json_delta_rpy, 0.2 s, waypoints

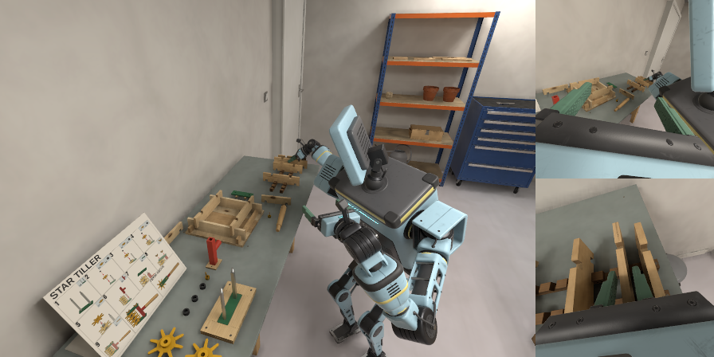R -77 -889 58, 52 -58 -63, -74 -67 0, 28. L 454 69 407, -18 -98 -7, -98 19 -3, 110. Base. Camera 977 642 927, -43 -76 -48, -87 50 -1

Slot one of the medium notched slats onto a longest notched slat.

{"right": {"position": {"x": -0.4, "y": 1.0, "z": -0.1}, "rotation": {"roll": 0.1, "pitch": 0.0, "yaw": 0.0}, "grip": 0.00}, "left": {"position": {"x": 0.0, "y": 0.2, "z": 0.0}, "rotation": {"roll": 0.0, "pitch": 0.1, "yaw": 0.0}}}
